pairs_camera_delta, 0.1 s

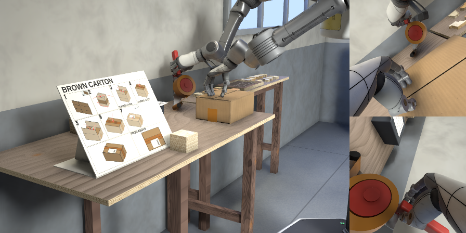R 15 -228 2229, -41 33 85, -88 10 -46, 16, tips 16 33 134, 24 66 135, 6 65 135, -11 65 130. L 194 -104 1974, -2 97 25, 83 15 -54, 34, tips 15 -27 133, 25 -78 135, 7 -77 135, -12 -79 131. Base. Camera 485, 0 -97 -24

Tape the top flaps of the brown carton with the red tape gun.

R: position x=+0 y=-9 z=-1 rotation rx=+4.3 ry=-7.9 rz=+0.6 grip=-15 thumb thumb_x=+3 thumb_y=+30 thumb_z=-11 index index_x=-1 index_y=-15 index_z=-6 middle middle_x=+0 middle_y=-10 middle_z=-4 ring ring_x=+0 ring_y=-1 ring_z=+0 | L: position x=+0 y=+5 z=+0 rotation rx=-0.2 ry=+0.0 rz=-0.1 grip=+4 thumb thumb_x=-1 thumb_y=+3 thumb_z=+1 index index_x=+0 index_y=+0 index_z=+0 middle middle_x=+0 middle_y=+0 middle_z=+0 ring ring_x=+0 ring_y=+1 ring_z=+0 | base forward=+0 left=+0 turn_left=+0.0
